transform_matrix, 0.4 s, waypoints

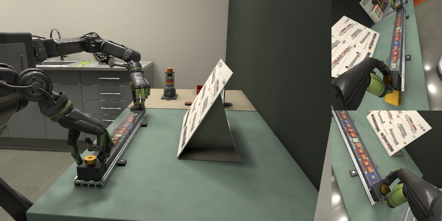R 482 -291 71, 0 -1 -100, 84 55 -1, 36, tips 15 21 124, 24 72 126, 7 73 125, -10 41 65, -21 39 58. L 478 258 69, -2 1 -100, -55 84 1, 36, tips 15 -21 125, 24 -72 125, 6 -72 125, -10 -41 65, -21 -38 58. Base. Camera 743 -874 368, -12 95 -28, 99 12 0
right matrix: -0.549 0.836 -0.001 0.482 0.836 0.549 -0.015 -0.291 -0.012 -0.009 -1.000 0.071; gripper: 0.036; thumb: 0.015 0.021 0.124; index: 0.024 0.072 0.126; middle: 0.007 0.073 0.125; ring: -0.010 0.041 0.065; little: -0.021 0.039 0.058
left matrix: -0.838 -0.546 -0.019 0.478 -0.546 0.838 0.005 0.258 0.013 0.015 -1.000 0.069; gripper: 0.036; thumb: 0.015 -0.021 0.125; index: 0.024 -0.072 0.125; middle: 0.006 -0.072 0.125; ring: -0.010 -0.041 0.065; little: -0.021 -0.038 0.058
base: 0.000 0.000 0.000

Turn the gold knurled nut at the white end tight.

right matrix: -0.898 0.439 0.005 0.482 0.439 0.898 -0.013 -0.291 -0.010 -0.010 -1.000 0.071; gripper: 0.037; thumb: 0.015 0.020 0.125; index: 0.024 0.072 0.125; ring: -0.010 0.040 0.065; little: -0.021 0.039 0.060
left matrix: -0.445 -0.896 -0.015 0.478 -0.896 0.445 -0.005 0.258 0.011 0.012 -1.000 0.069; gripper: 0.037; ring: -0.010 -0.041 0.066; little: -0.021 -0.039 0.059
base: 0.001 0.000 0.000
